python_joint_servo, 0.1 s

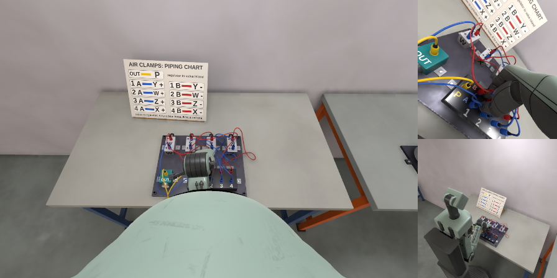R joints -7 -10 136 -11 -99 -4, 427 13 73, -16 -20 -97, 98 4 -17, 3, tips 19 41 149, 21 73 151, 8 52 90, -13 48 79. Torso joints 703. Base. Head 0 56. Camera 101 0 811, 56 0 -83, 0 -100 0
arm.servo_j([-0.126, -0.177, 2.374, -0.191, -1.719, -0.072])
arm.gripper.move(0.003)
arm.move_thumb(0.019, 0.041, 0.149)
arm.move_index(0.021, 0.073, 0.151)
arm.move_middle(0.008, 0.052, 0.090)
arm.move_ring(-0.013, 0.048, 0.079)
torso.move(0.703)
base.move(0.000, 0.000, 0.000)
head.move(0.001, 0.977)

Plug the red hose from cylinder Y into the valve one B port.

arm.servo_j([-0.124, -0.187, 2.375, -0.191, -1.716, -0.072])
arm.gripper.move(0.000)
arm.move_thumb(0.020, 0.054, 0.145)
arm.move_index(0.023, 0.057, 0.146)
arm.move_middle(0.008, 0.052, 0.087)
arm.move_ring(-0.013, 0.049, 0.077)
